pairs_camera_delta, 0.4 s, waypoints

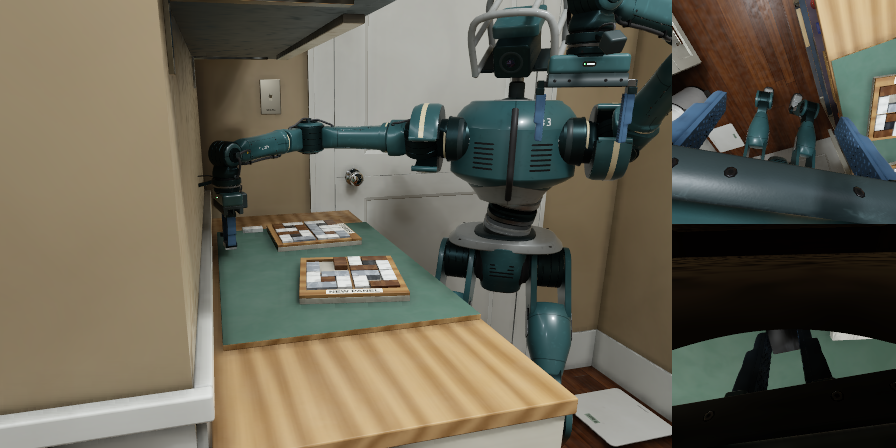R -262 37 1211, 0 97 26, -43 -23 87, 28. L 392 -145 791, 1 97 25, -95 -8 32, 110. Base. Camera 398, -1 -97 -25

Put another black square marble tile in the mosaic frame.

R: position x=+136 y=+11 z=-87 rotation rx=+0.1 ry=+8.6 rz=+2.0 grip=-7 | L: position x=+0 y=+0 z=+0 | base forward=+0 left=+0 turn_left=+0.0
